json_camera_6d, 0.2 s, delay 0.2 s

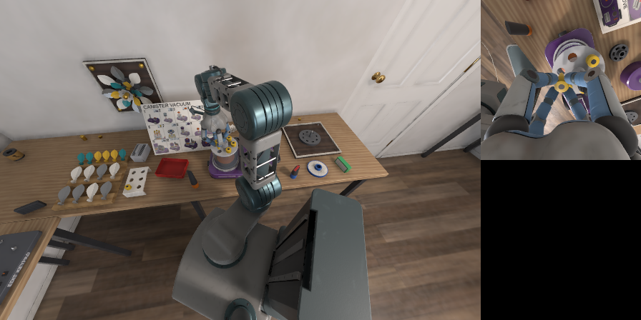R -103 -86 727, 0 62 79, 92 -31 24, 22, tips 0 -20 157, 22 0 157, 0 21 157, -19 0 158. Base. Head -69 52. Camera 778, 0 -62 -79
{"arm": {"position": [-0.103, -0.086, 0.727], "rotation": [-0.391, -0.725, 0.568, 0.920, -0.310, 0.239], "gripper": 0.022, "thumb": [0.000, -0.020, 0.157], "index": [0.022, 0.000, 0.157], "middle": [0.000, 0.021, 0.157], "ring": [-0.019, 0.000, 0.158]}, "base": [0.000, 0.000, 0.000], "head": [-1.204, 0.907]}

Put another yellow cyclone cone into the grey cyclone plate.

{"arm": {"position": [-0.103, -0.065, 0.753], "rotation": [-0.391, -0.725, 0.567, 0.920, -0.309, 0.239], "gripper": 0.007, "thumb": [0.000, -0.014, 0.154], "index": [0.013, 0.000, 0.153], "middle": [0.000, 0.010, 0.152], "ring": [-0.008, 0.000, 0.153]}, "base": [0.000, 0.000, 0.000], "head": [-1.204, 0.907]}
